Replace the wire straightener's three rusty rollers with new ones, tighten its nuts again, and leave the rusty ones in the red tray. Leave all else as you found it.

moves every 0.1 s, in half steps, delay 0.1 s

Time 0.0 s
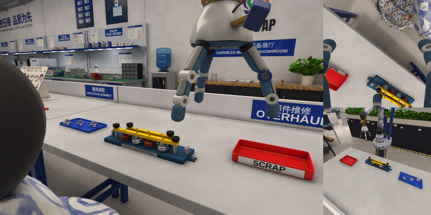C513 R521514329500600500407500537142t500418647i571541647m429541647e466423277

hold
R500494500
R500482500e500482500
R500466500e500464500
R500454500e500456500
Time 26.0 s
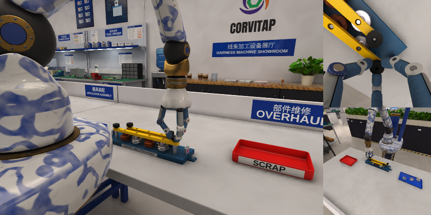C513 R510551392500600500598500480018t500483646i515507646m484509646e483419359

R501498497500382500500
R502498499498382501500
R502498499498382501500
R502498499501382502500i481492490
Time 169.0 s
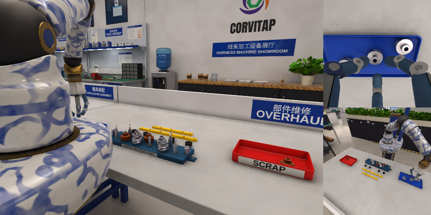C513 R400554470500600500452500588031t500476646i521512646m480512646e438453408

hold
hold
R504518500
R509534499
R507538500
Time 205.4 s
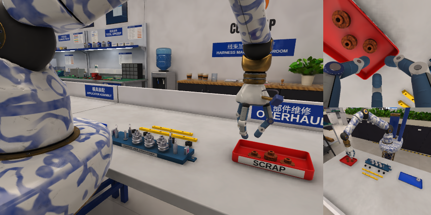C513 R564546392500600501404500528031t500477647i520512647m479512647e516447338

R391476553
R383488555
R382496554
R382500554
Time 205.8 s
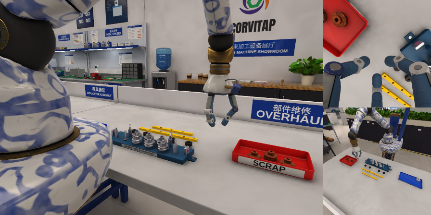C513 R541542403501600500404501528031t500477647i520512647m479512647e508435343

R384500553
R382500554
R382500556
R383500555
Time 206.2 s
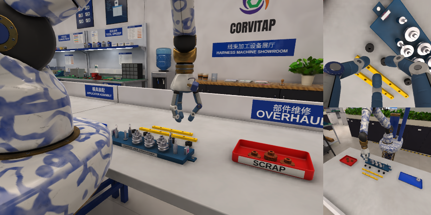C513 R515542414501600500404501528031t500477647i520512647m479512647e499428352

R384500553e469494544
R382500554
R385498554
R383498555
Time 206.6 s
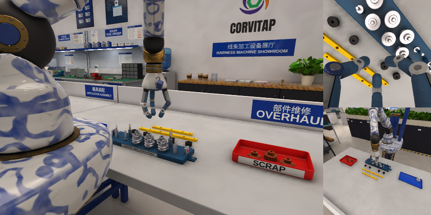C513 R490542426501600500404500528031t500477647i520512647m479512647e491426363

R382500554
R384500553
R385500554
R383500555
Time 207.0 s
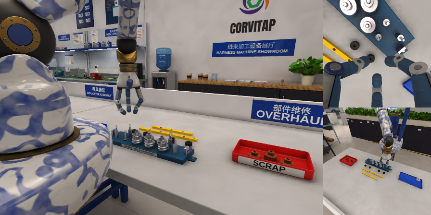C513 R464542437500600500404500528031t500477647i520512647m479512647e481427375

R385498554
R382498554
R382500554
R384500553
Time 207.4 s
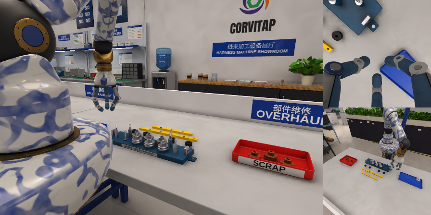C513 R438542449500600499404500528031t500477647i520512647m479512647e469431388

R385500554e443540553
R385500554
R382502554
R384506553
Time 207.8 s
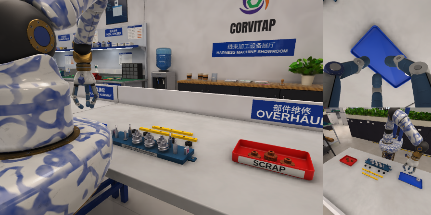C513 R413542460500600499404500528031t500477647i520512647m479512647e456440400

R389514552
R403528545
R421542536
R451548524
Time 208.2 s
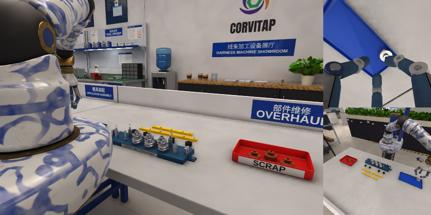C513 R390546470500600499404500528031t500477647i520512647m479512647e437454408

R477546512
R494528506
hold
hold
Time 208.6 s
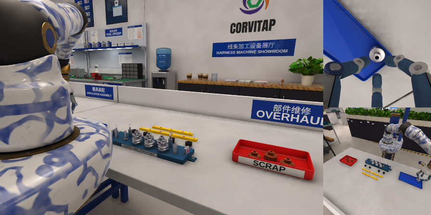C513 R385554473500600499404500528031t500477647i520512647m479512647e430464411

R502500499
R502504499
R502518496
R503532493
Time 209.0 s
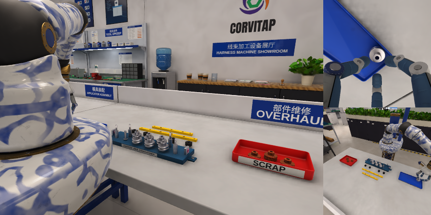C513 R385555473500600500404500528031t500477647i520512647m479512647e430464411

R501536494
R499532498
R499518498
hold
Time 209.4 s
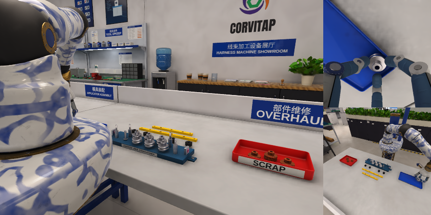C513 R385562472500600500404500528031t500477647i520512647m479512647e430467412

hold
R500500500
Rt500504500i497499500m503498500
R500500500500498500500t500506500i495497500m505497500
R500498500500496500500m505497500
